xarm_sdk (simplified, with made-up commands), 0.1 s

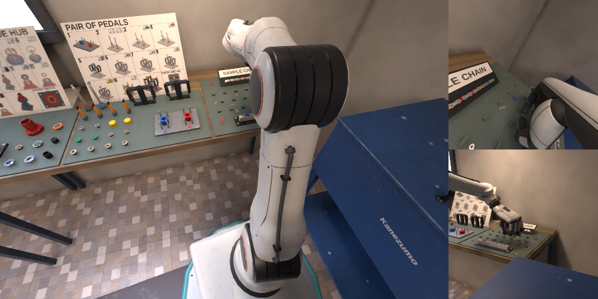R 605 -290 26, 5 -3 -100, 2 -100 3, 0, tips 24 50 155, 26 81 157, 9 62 96, -14 59 85, -30 56 77. Base. Camera 12 109 510, 59 -21 -78, -36 -93 -1
arm.set_servo_cartesian([605.5, -290.4, 26.1, 178.3, -3.0, 1.0])
arm.set_gripper_position(1)
arm.move_thumb(24.1, 50.0, 154.8)
arm.move_index(25.7, 80.8, 157.0)
arm.move_middle(9.3, 62.1, 96.4)
arm.move_ring(-14.5, 58.7, 85.4)
arm.move_little(-30.1, 56.0, 76.7)
base.move(0.0, 0.0, 0.0)

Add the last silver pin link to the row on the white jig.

arm.set_servo_cartesian([576.2, -316.8, 26.5, 177.9, -2.8, 2.5])
arm.set_gripper_position(0)
arm.move_thumb(24.3, 52.8, 153.6)
arm.move_index(25.7, 78.7, 155.8)
arm.move_middle(9.2, 62.1, 96.3)
arm.move_ring(-14.3, 58.5, 85.7)
arm.move_little(-29.3, 55.9, 76.4)
base.move(0.0, -0.1, 0.0)
